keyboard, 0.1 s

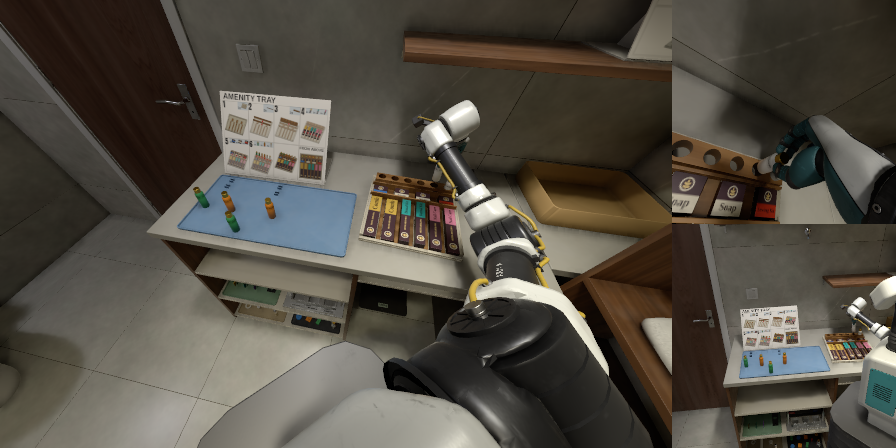R 362 426 652, 11 99 5, 48 -10 87, 12, tips 15 33 124, 22 61 125, 4 60 123, -10 40 66, -22 39 59. Base. Head -32 47. Camera 579, 2 76 65, 100 -2 0

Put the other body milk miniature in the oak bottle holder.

> d1 f5 x12
